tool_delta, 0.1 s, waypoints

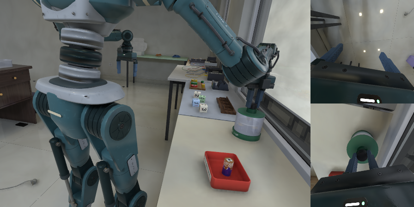R 413 229 713, 0 100 0, 98 0 18, 28. L -159 201 1102, 0 100 0, -85 0 52, 110. Base. Camera 369, 2 33 94, 100 -6 0

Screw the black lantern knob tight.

R500500500501500498508 L500500500 B500500500
